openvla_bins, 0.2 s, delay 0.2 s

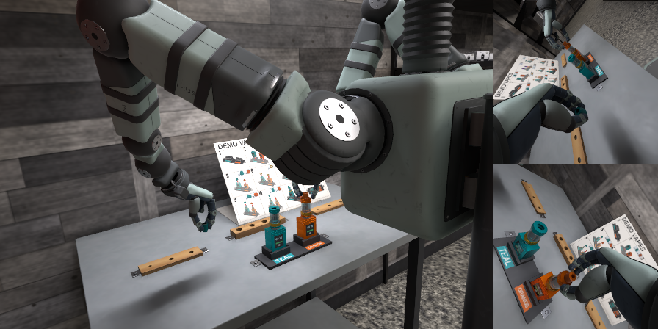R 166 82 876, 4 97 24, -78 -12 61, 28, tips 13 19 104, 20 59 105, 5 60 105, -9 34 55. L -101 143 736, 8 97 23, -68 22 -70, 6, tips 14 -31 104, 20 -49 105, 5 -50 105, -8 -36 47. Base. Camera 451, -7 -97 -24

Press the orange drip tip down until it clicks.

133 119 123 128 128 127 89 128 128 128 128 128 128 128 128 128 128 128 128 128 128 128 128 128 128 0 128 129 129 128 128 128 128 128 128 128 128 128 128 128 128
